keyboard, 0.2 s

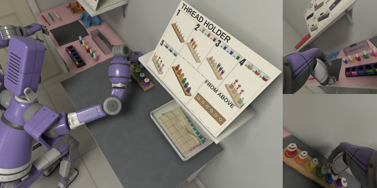R -25 981 885, 3 100 2, 81 -4 58, 13, tips 15 32 125, 21 60 125, 4 61 126, -13 55 122. L -597 879 1022, 16 94 30, -44 34 -83, 40, tips 15 -19 124, 21 -74 126, 4 -74 125, -13 -74 122. Base. Camera 1081, 0 83 56, 100 0 0

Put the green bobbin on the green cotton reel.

R> f1 x13 L> x1
